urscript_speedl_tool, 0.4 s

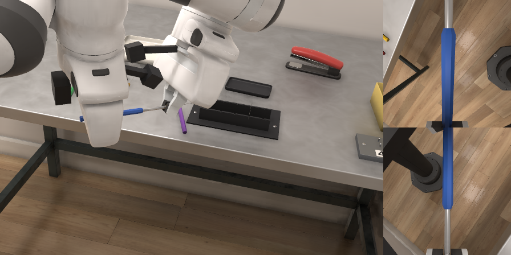R -5 387 638, -32 89 -32, -37 19 91, 7. L -129 378 585, -11 96 25, 37 27 -89, 8. Camera 516, 5 56 83, 100 -8 0

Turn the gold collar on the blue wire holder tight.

speedl(in_tool([0.000, -0.001, 0.001, 0.60, 0.01, 0.29]), a=5) # right
rq_move(255) # right
speedl(in_tool([0.002, 0.004, 0.000, 0.76, 0.01, 0.01]), a=5) # left
rq_move(255) # left
